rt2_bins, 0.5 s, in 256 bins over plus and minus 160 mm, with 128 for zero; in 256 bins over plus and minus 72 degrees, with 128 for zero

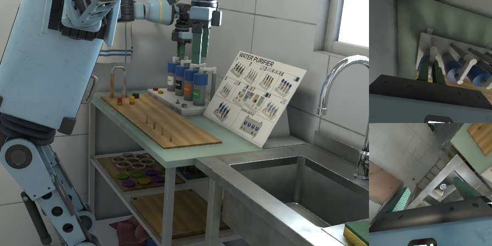R 334 -370 353, -1 0 -100, 42 91 0, 110. L 537 628 182, -1 0 -100, 21 -98 0, 11. Base. Camera -19 -1566 543, 25 93 -28, 97 -24 6

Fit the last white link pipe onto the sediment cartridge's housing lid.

0 128 128 128 128 128 128 0 128 129 127 128 128 128 198 128 128 128
